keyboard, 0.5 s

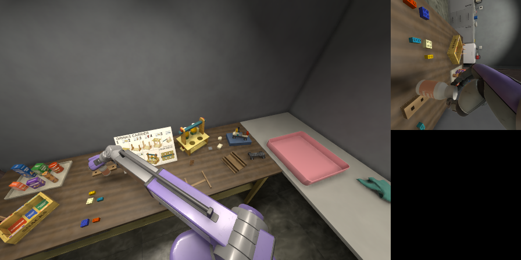R -609 727 464, -45 74 49, -74 0 -67, 27, tips 15 25 122, 24 67 123, 6 67 122, -8 28 67, -16 30 58. Base. Camera 897, 0 67 74, 100 0 0

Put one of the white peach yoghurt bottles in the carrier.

> r5 s1 x15 ring 0 0 -2 little 0 1 -1
